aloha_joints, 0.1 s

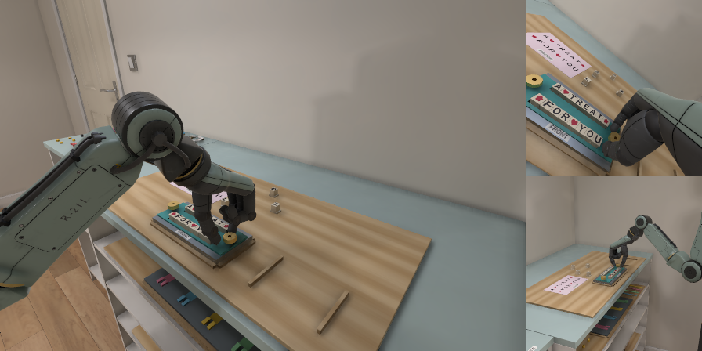R joints -34 5 122 12 -92 -17, 438 318 913, 0 0 -100, 57 82 0, 10, tips 21 36 149, 21 77 150, 8 53 90, -13 49 80. Torso joints 656. Base. Camera 558 -117 1220, -9 91 -40, 100 10 -1
[-0.597, 0.079, 2.138, 0.212, -1.600, -0.289, 0.09, 0.021, 0.036, 0.149, 0.021, 0.077, 0.150, 0.008, 0.053, 0.090, -0.013, 0.049, 0.080, 0.656, 0.000, 0.000, 0.000]

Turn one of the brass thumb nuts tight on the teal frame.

[-0.559, 0.083, 2.132, 0.235, -1.606, -0.317, 0.08, 0.021, 0.037, 0.149, 0.021, 0.076, 0.150, 0.008, 0.053, 0.090, -0.013, 0.049, 0.080, 0.656, 0.000, 0.000, 0.001]
